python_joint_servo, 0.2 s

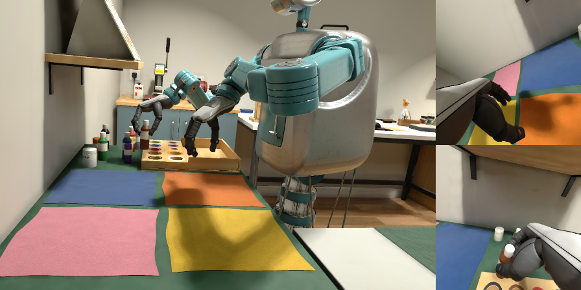R joints 47 25 -50 113 17 -81 87, 541 -59 916, 17 47 -86, 94 -34 0, 22, tips 16 25 124, 21 61 125, 4 64 125. L joints 79 45 -85 139 43 -115 119, 402 203 930, 0 0 -100, -82 -57 0, 60, tips 15 -10 124, 21 -85 125, 4 -84 125. Torso joints 287. Base. Camera 570 1006 1131, -24 -94 -22, -97 23 9
right.servo_j([0.826, 0.438, -0.871, 1.970, 0.292, -1.417, 1.521])
right.gripper.move(0.022)
right.move_thumb(0.016, 0.025, 0.124)
right.move_index(0.021, 0.061, 0.125)
right.move_middle(0.004, 0.064, 0.125)
left.servo_j([1.377, 0.789, -1.482, 2.424, 0.744, -2.011, 2.073])
left.gripper.move(0.060)
left.move_thumb(0.015, -0.010, 0.124)
left.move_index(0.021, -0.085, 0.125)
left.move_middle(0.004, -0.084, 0.125)
torso.move(0.287)
base.move(0.000, 0.000, 0.000)

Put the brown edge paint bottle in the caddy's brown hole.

right.servo_j([0.767, 0.523, -0.847, 2.082, 0.305, -1.427, 1.534])
right.gripper.move(0.008)
right.move_thumb(0.017, 0.039, 0.121)
right.move_index(0.021, 0.052, 0.122)
right.move_middle(0.004, 0.060, 0.124)
left.servo_j([1.376, 0.789, -1.483, 2.423, 0.742, -2.010, 2.073])
